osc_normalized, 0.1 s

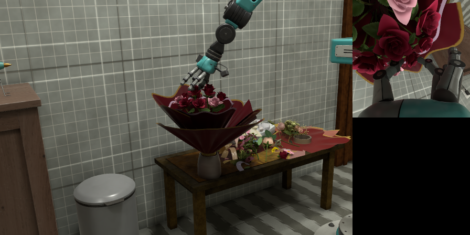R 395 587 379, 29 41 -86, -46 85 25, 26, tips 0 -22 122, 19 73 118, 0 18 123, -19 72 118. Camera -714 1235 604, 86 -43 -25, -46 -89 -6

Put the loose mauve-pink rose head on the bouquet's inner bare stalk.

[0.000, 0.000, -0.003, 0.000, 0.000, 0.000, 0.80, 0.000, 0.000, 0.000, 0.000, 0.000, 0.000, 0.000, 0.000, 0.000, 0.000, 0.000, 0.000]
